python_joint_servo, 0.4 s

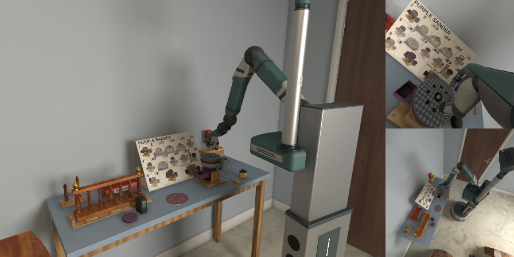R joints -16 39 125 -23 5, 535 151 208, 2 6 -100, 98 20 3, 14, tips 17 27 106, 17 67 108, 7 43 74. Torso joints 819. Base. Camera -699 892 684, 87 -43 -23, -45 -90 0
arm.servo_j([-0.272, 0.683, 2.181, -0.403, 0.087])
arm.gripper.move(0.014)
arm.move_thumb(0.017, 0.027, 0.106)
arm.move_index(0.017, 0.067, 0.108)
arm.move_middle(0.007, 0.043, 0.074)
torso.move(0.819)
base.move(0.000, 0.000, 0.000)

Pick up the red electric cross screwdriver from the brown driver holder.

arm.servo_j([-0.272, 0.669, 2.185, -0.391, 0.087])
arm.move_middle(0.007, 0.043, 0.073)
